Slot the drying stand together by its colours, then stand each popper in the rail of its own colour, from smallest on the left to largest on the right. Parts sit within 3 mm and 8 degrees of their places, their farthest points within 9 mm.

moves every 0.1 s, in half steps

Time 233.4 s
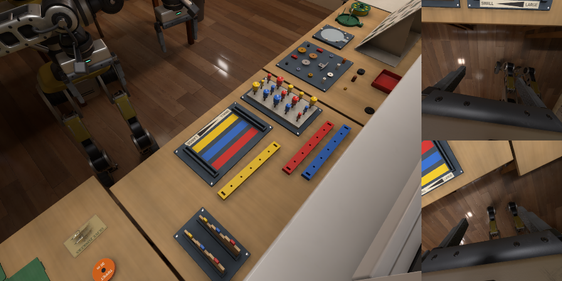C556 R424617370500600500417500444110e357572346 L472622432500600500417500444110e469573503

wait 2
L502500502
L503502503498502500500
L505504503498504502500e499508506
L507506505498506502500e497504507
L510506506497508503500e497510513
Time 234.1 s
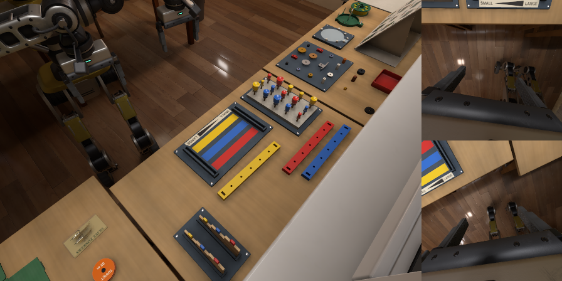C556 R424617370500600500417500444110e357572346 L473623432499600499416498446110e469575505

L510508506495510503500e499520513
L510510506495512503500e501526512
L510512506495514503500e499522513
L509514504495518505500e501524512
L509518502493520506500e504534507
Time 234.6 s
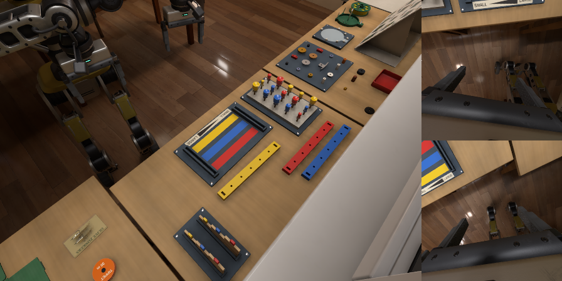C556 R424617371500600500417500444110e357572346 L475626434494600494410492458110e469581508

L506520499493522506500e504536509
L505520495493526504500e505534505
L502522491493528504500e508534498
L501522487493530504500e511536494
L500522482492534502500e512534491
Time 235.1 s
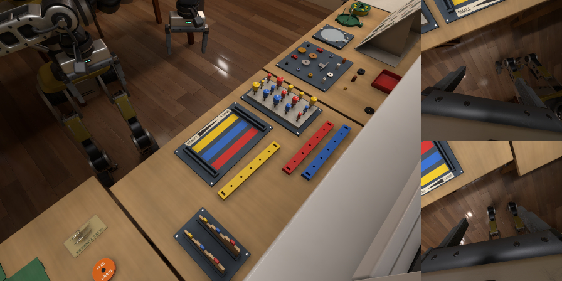C556 R424617371500600500417500444110e357572346 L477632432488599489403486483110e471591508

L497520478492536502500e513528485
L495520477492538502500e514526481
L494518475494540499500e515526476
L496516472493540497500e517526474
Re500498502 L496514472495542495500e516512472
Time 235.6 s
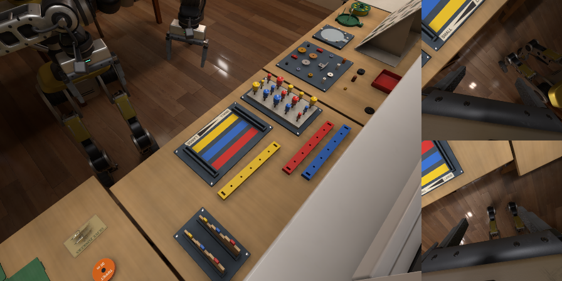C556 R424617371500600500417500444110e357572346 L476637425483598487403486521110e475599502

L496512472496542493500e518504469
Re500498502 L495506468496548491500e517496464
L498506470498544490500e519494463
Re500502500 L501504477500538490500e514492468
Re500500500 L502502481502536489500e510486471
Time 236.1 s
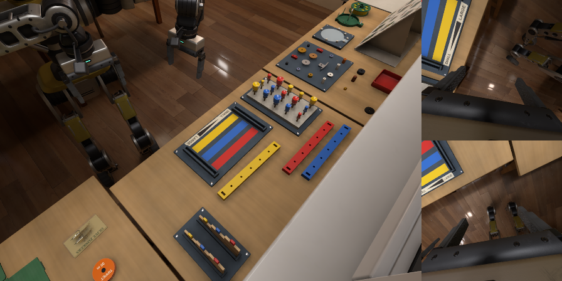C556 R424617370500600500417500444110e357572346 L475639418486599492418493556110e479598494

L504498483502534489500e507484474
L505498485502530489500e506484478
L505496487504526489500e506484480
L506496490504524491500e504484483
L507496492504520491500e503484487
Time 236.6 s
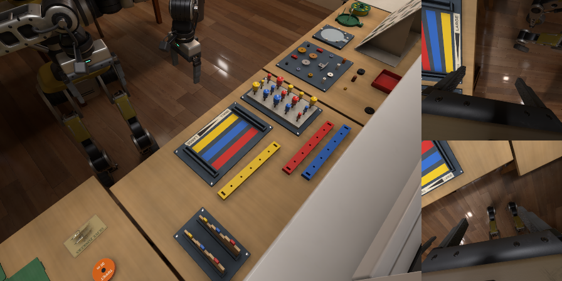C556 R424617370500600500417500444110e357572346 L476639414494600497435499576110e481594487

L507496494503516493500e502486489
L507496496503514495500e502490489
L505496497503510495500e501490496
L504498499501506496500
L502498500500504498500
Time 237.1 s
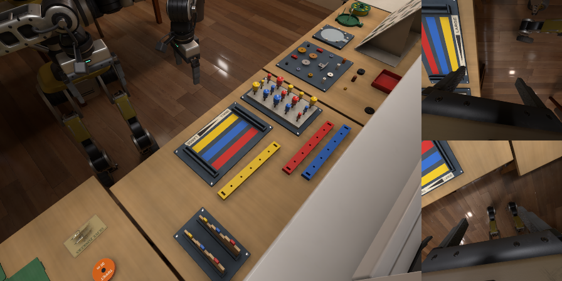C556 R424617370500600500417500444110e357572346 L478638413500600500446500584110e481591485

L500500500
hold
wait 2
B500500507
B500500520
L500500502 B500500537
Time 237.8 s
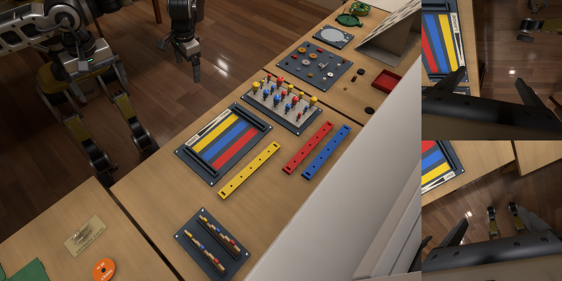C556 R426617372500600500419500442110e359572346 L479637416500600500444500583110e480591488

R502500502 B500500551
L501500504 B500500561
R500500502 B500500566
B500500566
B500500562
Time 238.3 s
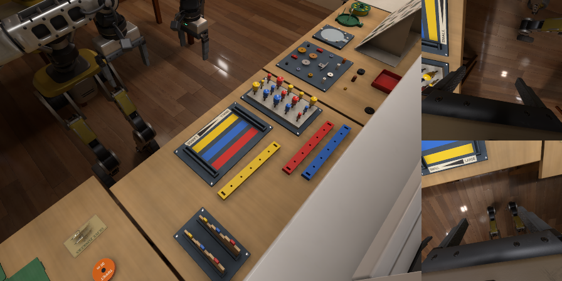C556 R441617390500600500434500425110e382572350 L482638445500600500427500568110e467591516

B500500555
B500500543
B500500527
R500500498 L502500498 B501500511
R499500496 L501500496 B507500505
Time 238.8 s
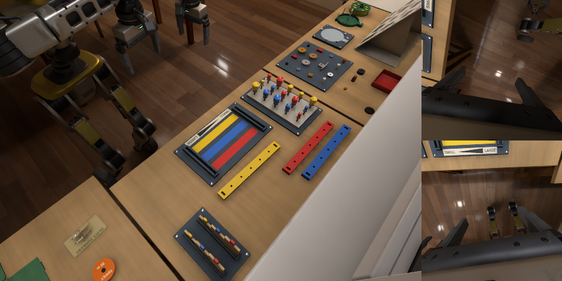C556 R448617403500600500445500416110e395572354 L481638463500600500418500557110e456591530

B518500509
B530500517
B542501524
B551502529
R502502502 B557502533
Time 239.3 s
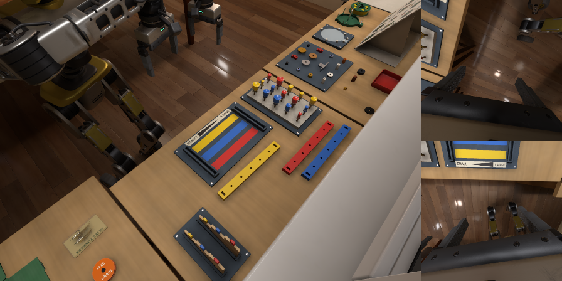C556 R466617399500600500451500413110e417572347 L495637462500600500414500551110e466591527

L500502502 B561502535
B562502535
B560502534
B556501532
B549501529
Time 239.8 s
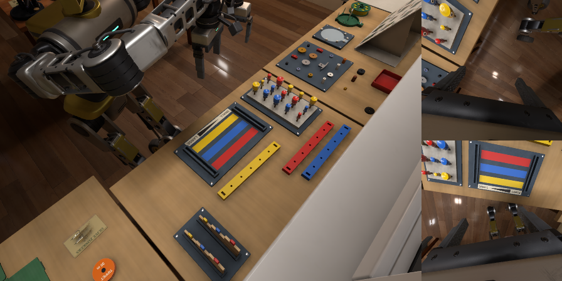C556 R500617398500600500463500407110e458572340 L521638464500600500408500540110e483591525

B539501523
R498498500 B528501516
L498498498 B516500509
R498498498
hold
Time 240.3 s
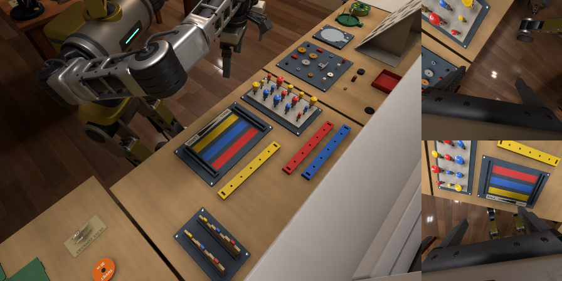C556 R515617398500600500468500405110e476572338 L531638465500600500406500535110e490591524

hold
hold
hold
hold
hold
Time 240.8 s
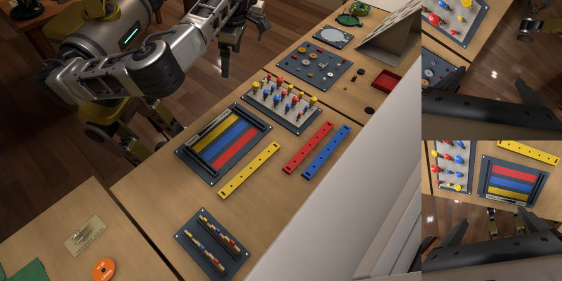C556 R514617398500600500468500405110e475572338 L531638465500600500406500535110e490591524

R498506480500502500500
R493510459500504500500
R489518431500508500500
R486522409500510500460
R484524399500510500460
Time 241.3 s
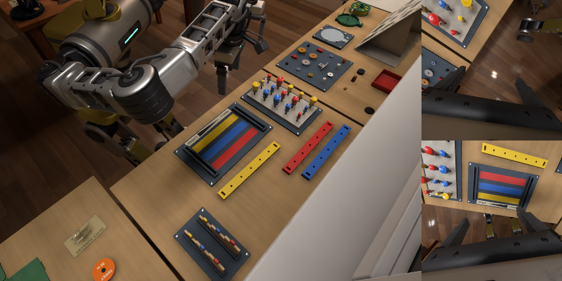C556 R511621381500600500462500407089e470575325 L531638465500600500406500535110e490591524

R482526399500510500460e452516422
R482528399500510500460e447514428
R484526397500512500461
R484524397498512502500
R484524397498510502500
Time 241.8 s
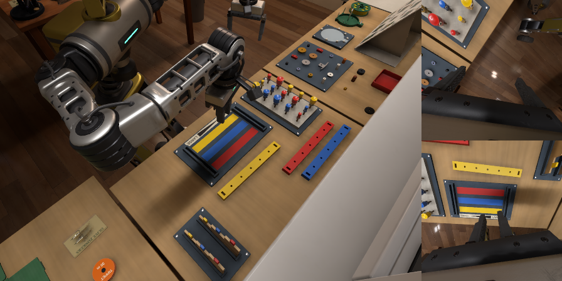C556 R507627356500600500454500411025e456580305 L531638465500600500406500535110e490591524

R484526399500510500500
R484526399500510500500
R484526399500510500500e441514464
R484526399498512500500
R484524399498512500500
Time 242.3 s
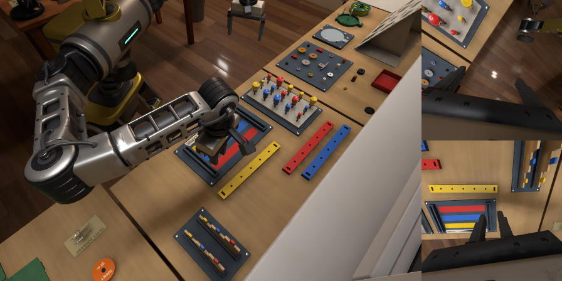C556 R503635325500600500444500417025e439586294 L531638465500600500406500535110e490591524

R485526401500510500500
R485526403500510500500
R483526403498510500500
R485526405498510500500
R486526407500510500500e472508492
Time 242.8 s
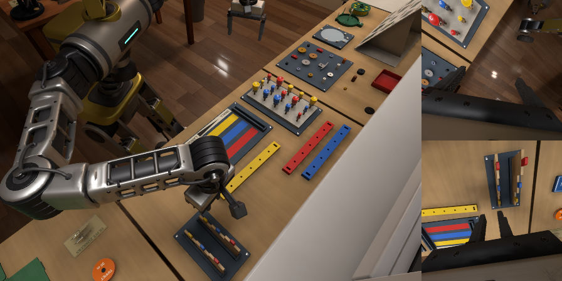C556 R499642300500600500437500422025e428592289 L531638465500600500406500535110e490591524

R486526409500510500500e478504494
R485528411500510500500
R487530419498508500500
R489530431498506500500
R495532460500504498500
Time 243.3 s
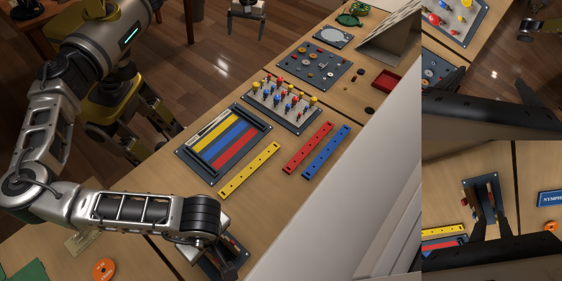C556 R495651276500600500431500428025e424594288 L531638465500600500406500535110e490591524

R497534488
R500520498
R500506500
hold
hold
R500514500
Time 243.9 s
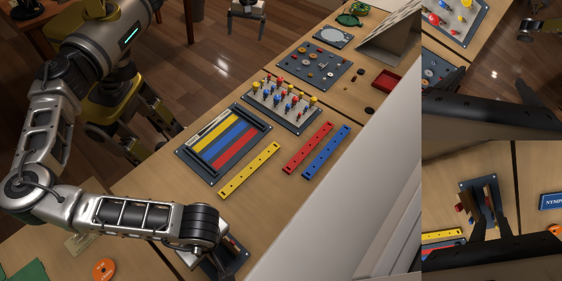C556 R495654276500600500430500428025e424596287 L531638465500600500406500535110e490591524

R500530500
R500540498
R500542498
R500540500
R500532502498500500500
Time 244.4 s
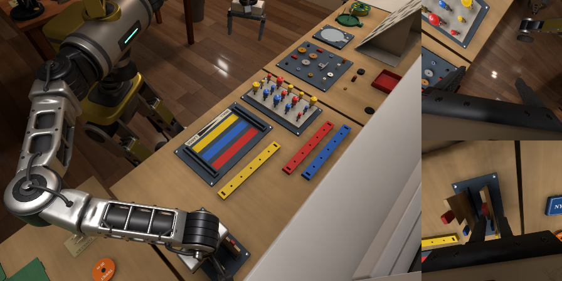C556 R495664275500600500430500428025e425599288 L531638465500600500406500535110e490591524

R500518502
hold
hold
R500500500500500500475
hold
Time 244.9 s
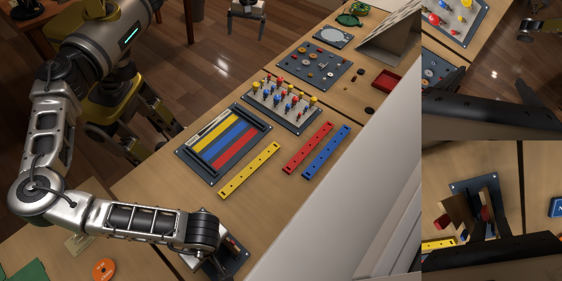C556 R495667276500600499430500428011e425600288 L531638465500600500406500535110e490591524

hold
hold
hold
hold
R500480500
R500454500
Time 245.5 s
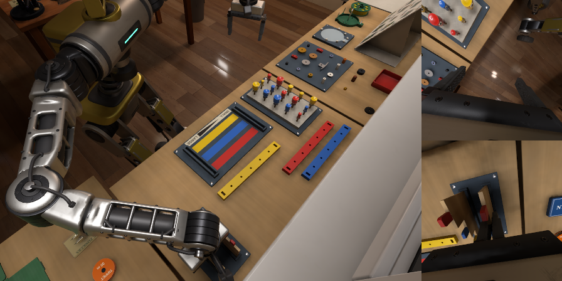C556 R495664275500600499430500428005e425600288 L531638465500600500406500535110e490591524

R500426502e498470500
R501406506
R506398519
R512406538
R524432562
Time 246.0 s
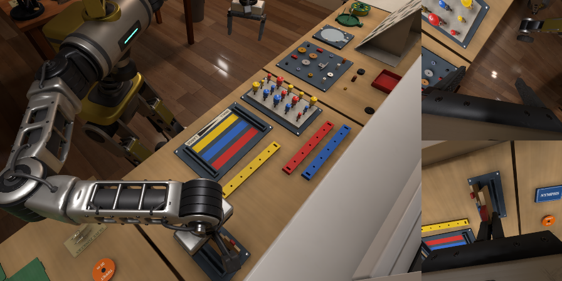C556 R497641280500600499430500428005e425592288 L531638465500600500406500535110e490591524

R530460583
R535488595e533486511
R536508599e536488513
R536518601500500498500
R536520601
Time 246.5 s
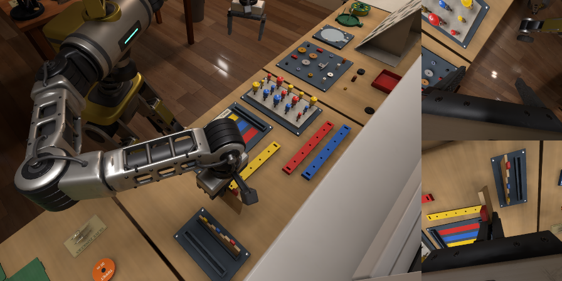C556 R507639309501600498430499428005e435589291 L531638465500600500406500535110e490591524

R536518601
R536518601
R534518599
R534518599500500498500e561498538
R536518599e563492546
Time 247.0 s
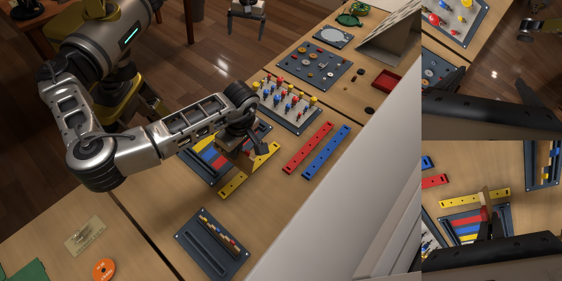C556 R516644336501600498430500428005e451589300 L531637465500600500406500535110e490591524

R536518599500500498500e562502548
R535516597e561504554
R535518597
R535518595500500498500
R533516595
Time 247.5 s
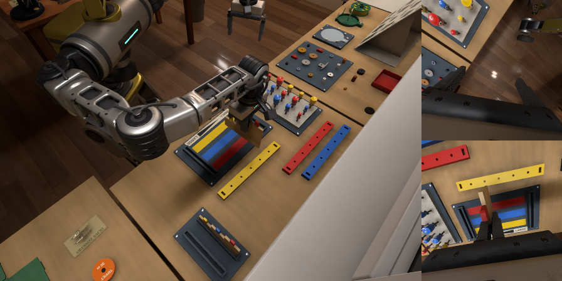C556 R526649363502600497430500428005e468590316 L531638465500600500406500535110e490591524

R533518593
R532520591500500498500
R532522589e537508578
R530522583e534510581
R524524564e522516563
